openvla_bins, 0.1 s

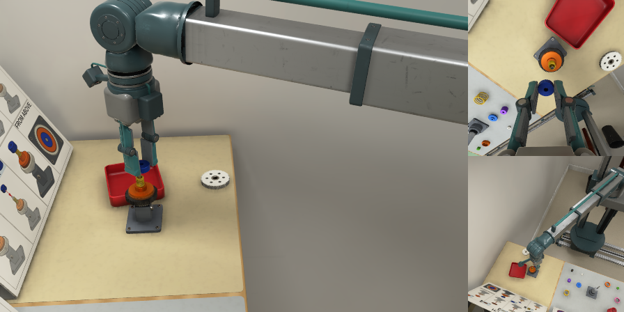R -148 7 906, 1 84 54, 61 -43 66, 25. Camera 634, -1 -84 -54

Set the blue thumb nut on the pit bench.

132 145 128 128 128 128 0
